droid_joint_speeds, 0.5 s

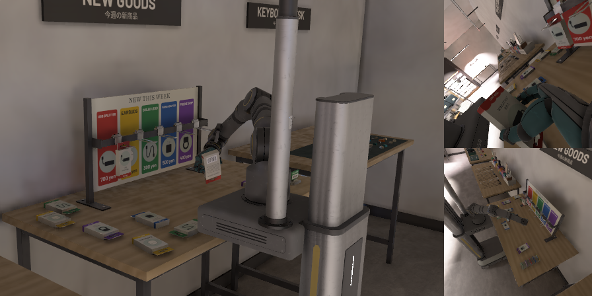R joints 53 65 27 71 16 109 -45, 356 -117 161, -85 49 -18, 52 80 -28, 52, tips 12 6 105, 18 71 106, 3 71 105. Torso joints 574. Base. Camera -682 1275 622, 57 -79 -22, -81 -59 3

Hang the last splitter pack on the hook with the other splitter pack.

[-0.03, -0.04, -0.11, 0.15, 0.29, -0.11, 0.58, 0.53, 0.000, 0.000, 0.000, 0.000, 0.000, 0.000, 0.000, 0.000, 0.000, 0.000, 0.000, 0.000, 0.000]
